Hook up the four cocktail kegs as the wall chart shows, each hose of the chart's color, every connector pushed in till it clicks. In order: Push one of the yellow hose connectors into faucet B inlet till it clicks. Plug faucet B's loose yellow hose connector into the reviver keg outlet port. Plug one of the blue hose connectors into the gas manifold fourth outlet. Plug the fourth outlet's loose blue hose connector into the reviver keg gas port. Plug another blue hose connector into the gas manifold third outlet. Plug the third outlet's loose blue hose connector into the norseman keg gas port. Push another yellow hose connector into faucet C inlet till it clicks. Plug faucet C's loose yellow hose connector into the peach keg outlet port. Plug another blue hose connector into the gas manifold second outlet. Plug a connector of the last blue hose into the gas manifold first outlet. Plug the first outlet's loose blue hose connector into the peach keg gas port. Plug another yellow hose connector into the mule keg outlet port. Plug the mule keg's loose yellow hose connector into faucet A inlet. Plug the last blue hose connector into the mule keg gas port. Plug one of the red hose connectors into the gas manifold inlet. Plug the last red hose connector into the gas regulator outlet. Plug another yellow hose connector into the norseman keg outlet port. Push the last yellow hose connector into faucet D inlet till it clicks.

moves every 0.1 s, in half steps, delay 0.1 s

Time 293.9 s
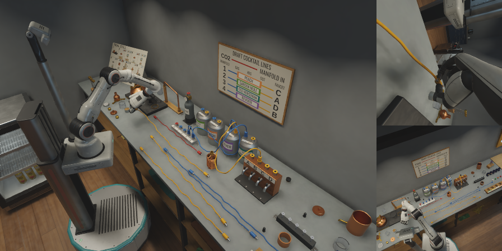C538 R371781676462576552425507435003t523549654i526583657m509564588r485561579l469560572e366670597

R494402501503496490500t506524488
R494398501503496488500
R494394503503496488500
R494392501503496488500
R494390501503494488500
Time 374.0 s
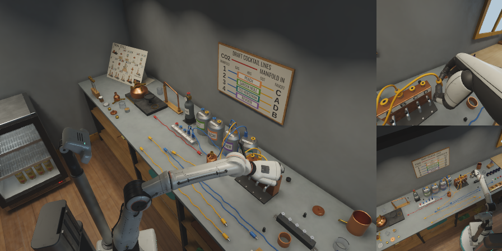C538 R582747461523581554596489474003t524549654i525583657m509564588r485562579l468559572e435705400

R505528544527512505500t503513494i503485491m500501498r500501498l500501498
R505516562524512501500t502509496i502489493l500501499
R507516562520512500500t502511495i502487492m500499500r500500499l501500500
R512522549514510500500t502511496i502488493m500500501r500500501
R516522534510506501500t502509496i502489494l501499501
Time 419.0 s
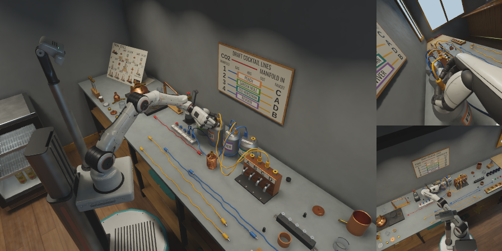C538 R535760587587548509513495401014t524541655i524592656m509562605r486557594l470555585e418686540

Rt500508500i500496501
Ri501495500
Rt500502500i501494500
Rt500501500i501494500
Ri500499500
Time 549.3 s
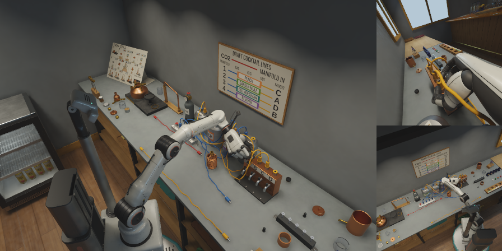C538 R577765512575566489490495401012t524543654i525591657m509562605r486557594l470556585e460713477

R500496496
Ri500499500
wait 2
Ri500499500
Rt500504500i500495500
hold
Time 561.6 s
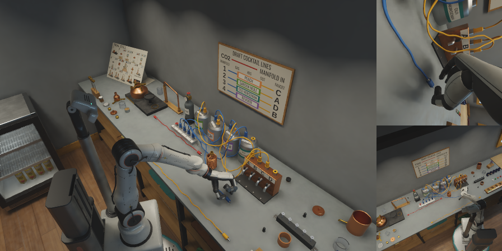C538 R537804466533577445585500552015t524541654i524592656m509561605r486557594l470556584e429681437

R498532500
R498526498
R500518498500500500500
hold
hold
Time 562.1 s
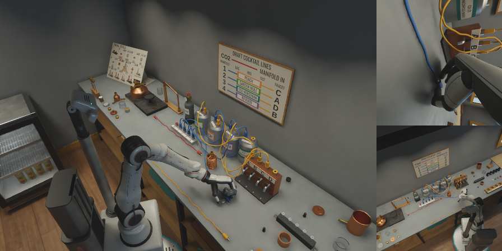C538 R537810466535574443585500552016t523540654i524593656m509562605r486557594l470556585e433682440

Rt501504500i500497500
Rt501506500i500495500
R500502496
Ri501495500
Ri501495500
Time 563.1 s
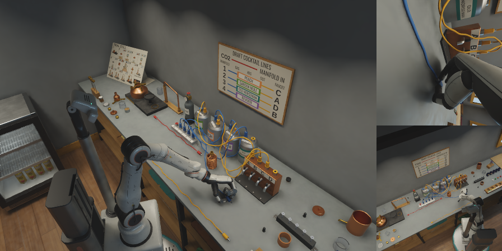C538 R537810466535575443585499552004t524548654i525585657m509561605r486557594l470556585e433682440

Rt501504498i501495497m500500499r500500499l501500499
Rt502514494i503487493m500500496r500500496l501500497
Rt503523489i504480488m500500495l501500496
Rt503523489i504479488m500500495r500500496l501501496
Rt503523488i504477487m500500495r500500496l501501496
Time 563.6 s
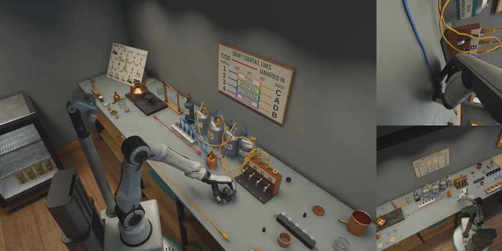C538 R537810466535575443585500552002t524549654i526583656m509562600r486557590l470556580e433682440

Rm500500496r500500496
R498502498m500500496r500501496l500501497
Rm500500496r499501496l500501497
Rm500500496r499501496l500501497
Rm500501496r500501496l500501497
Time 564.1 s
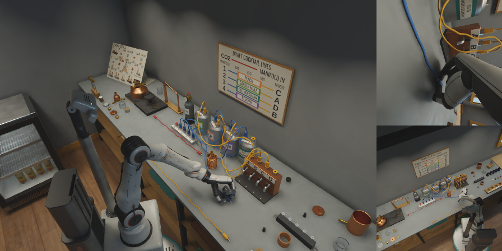C538 R537810465535575443585500552002t524549654i527583656m509562593r486558583l470558575e433682440

hold
Rm500502498r500502498l500501498
hold
R496498498
R496480498m500500499r499502499
R494458499
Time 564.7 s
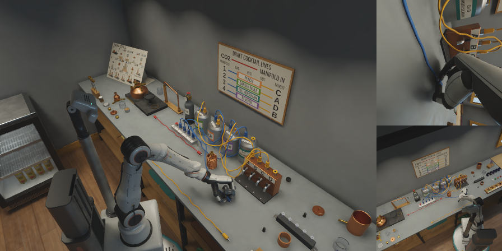C538 R537809465535575443585500552003t524549654i527583657m509564589r486560580l469559572e431682439

R494442501t503521490i502479488
R486442504500502502500t503517493i502483491m500501499r500501499l500500499
R465452510503506510500t503512496i499487493m500501498r500501498l500501499
R441460515510510515500t503510496i496488493m500500499
R434468518515516508500t504513494i500485491l501500500
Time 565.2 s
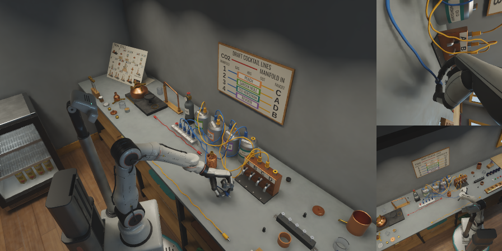C538 R531796467531577444587502550003t524550654i528583657m509565587r486562578l468560571e420679431

R435476515518524500500t504516492i502484490m500500501r500500501l501499501
R443478512519528494500t504519490i504482489
R447478510519530492500t503521489i504480488m500500501
R451478510519530490500t503523488i504478487
R453478509519528490500
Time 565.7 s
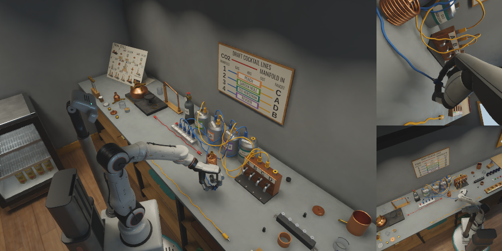C538 R515790472522585452595491529003t526549654i527582656m509564588r486562579l469559572e411678424

R451478510517528490500t503525487i504477486
R457480509515526492500i505477487
R474488505510516497500
hold
hold
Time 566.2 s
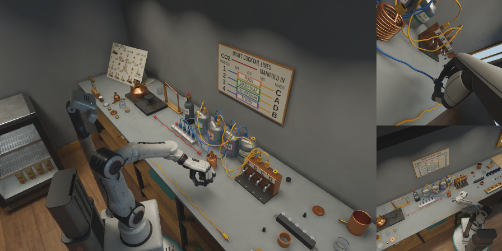C538 R505785474521589460598481509003t527549655i526582657m509564588r486562579l469559572e408678420

Rt501521489i504481489r499500499
Rt500517491i503485492m500501498r499501497l500501498
Rt499512494i502489495
R500494498i502490495m500500499r500500499l501500500
R500482498m500499501r500500501l501499501e500482500
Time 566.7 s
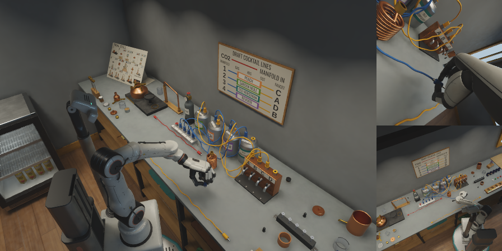C538 R505785474520589459598482509003t525549655i526582657m509565587r485562577l468560570e409678420

R500464500e500464502
R500452500t501513494i502488494m500500501r500500501l501500501e500456498
R500448498t501512494i502489494m500500501e497458494
R500452498e498460496
R500458498e500460500
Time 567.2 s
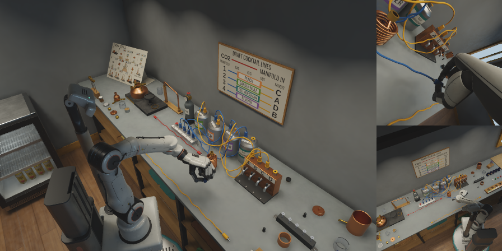C538 R505774474520589460598482508003t525549655i525582657m509564588r486562579l469560572e408668419

R500462498e500460502
R500462498e502458502
R500474498e505460508
R500490498
hold
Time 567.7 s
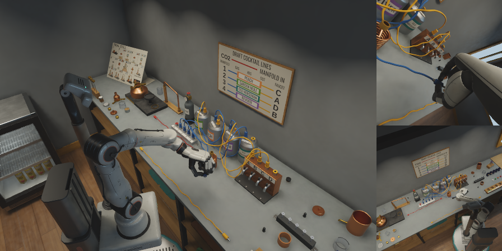C538 R505766474520589459598482509003t525549655i525582657m509564589r486562579l469560572e409658420

hold
hold
hold
B499501500
B498505500
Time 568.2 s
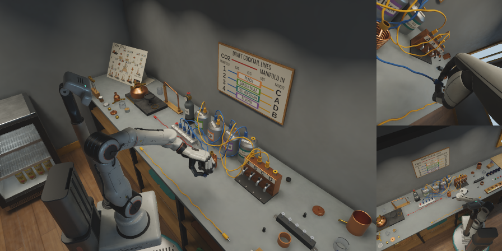C538 R505766474520589459598482508003t525549655i525582657m509564589r486562579l469560572e409659420

B495512500
B491519500
B487526499
R498498500500500498500 B484533499
B482539500
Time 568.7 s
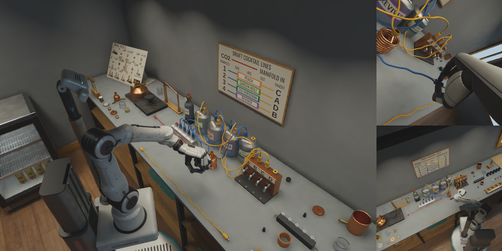C538 R498766484520589460598482508003t525549655i525582657m509564589r486562579l469560572e401659430

B479545500
B477550499
B475555499
B473558499
B471560499
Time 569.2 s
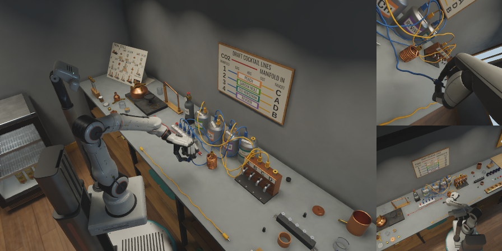C538 R479766509520589460598481508003t525549655i525582657m509564589r486562579l469560572e382659455

B470562499
B470564499
B470565499
B470563499
B471561499
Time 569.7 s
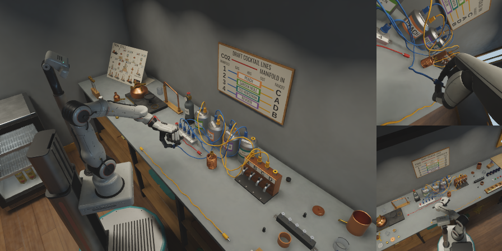C538 R456766539520589459598481508003t525549655i525582657m509564589r486562579l469560572e359659486

B472559499
B474557499
B475554499
B477548499
B479543499
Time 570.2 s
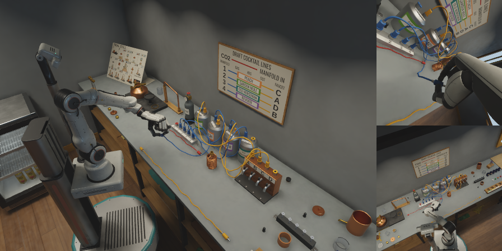C538 R436766565520589459598481507002t525550654i526582657m509564589r486562579l469560572e339659512

B482538500
B486532500
B489525500
Rt500512494i502489494 B492518500
Rt500511495i502489495 B495510500
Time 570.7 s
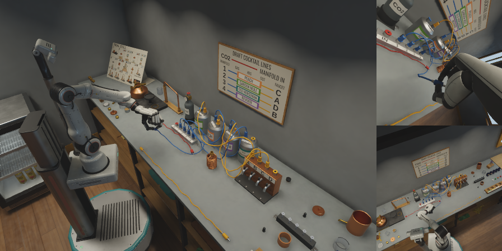C538 R425766579520589459598481507002t525550654i526582657m509564589r486562579l469560572e328659526

hold
hold
hold
hold
R509488505509510495500
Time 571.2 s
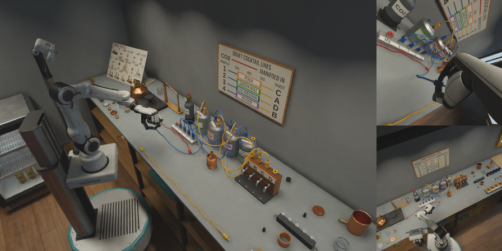C538 R425766580520589459598481507002t525550655i526582657m509564589r486562579l469560572e328659527

R519476512519522488500
R526472515523526485500t500513494i502488494
R524474515521526486500t501515492i503486492
R524472513521526486500t501518491i503484491
R524474515521526486500t502520490i504481489
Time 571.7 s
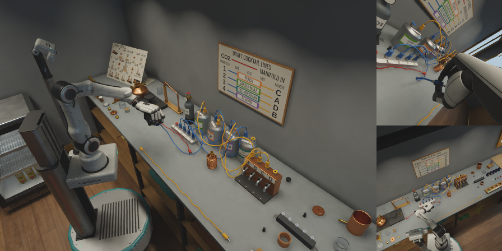C538 R431759584523593472594471481002t524550655i526582657m509564589r486562579l469560572e330658531

R524474515521526486500t502522488i504479487
R522474514521526486500t503524487i505477486
R522474514520524484500
R522474516520524484500
R522474516521526486500t503524486
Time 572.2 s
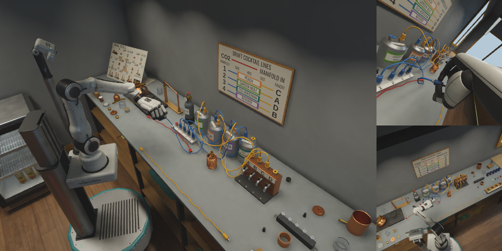C538 R438753590531594484581465453002t524550655i526582657m509564589r486562579l469560572e334659536

R524474515521526486500
R524476515521526486500
R522476514521524486500
R522474514523524485500
R522474516521526486500
